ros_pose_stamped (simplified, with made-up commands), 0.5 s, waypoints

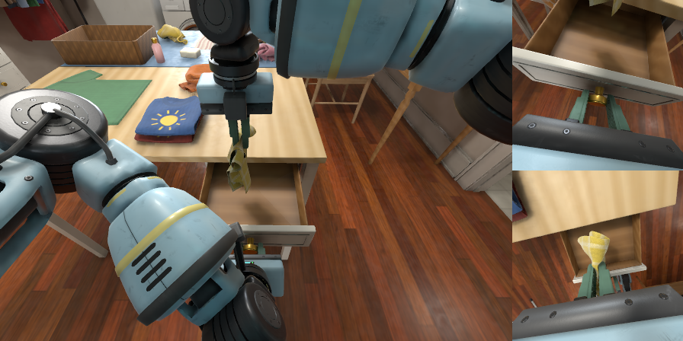R 539 36 914, 0 -1 -100, 2 -100 1, 7. L 400 16 734, 70 1 -71, 1 -100 0, 32. Base. Camera 232 2 1172, 67 1 -75, 2 -100 0
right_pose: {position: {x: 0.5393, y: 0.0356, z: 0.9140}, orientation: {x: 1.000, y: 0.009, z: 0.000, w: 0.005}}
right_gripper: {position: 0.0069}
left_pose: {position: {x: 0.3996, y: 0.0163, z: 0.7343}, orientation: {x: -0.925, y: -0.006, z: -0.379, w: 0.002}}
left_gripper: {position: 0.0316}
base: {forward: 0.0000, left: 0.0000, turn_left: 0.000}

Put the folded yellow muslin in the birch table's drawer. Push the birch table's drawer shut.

right_pose: {position: {x: 0.5321, y: 0.0789, z: 0.8566}, orientation: {x: 1.000, y: 0.009, z: 0.001, w: 0.004}}
right_gripper: {position: 0.0065}
left_pose: {position: {x: 0.3993, y: 0.0152, z: 0.7353}, orientation: {x: -0.925, y: -0.004, z: -0.380, w: 0.002}}
left_gripper: {position: 0.0217}
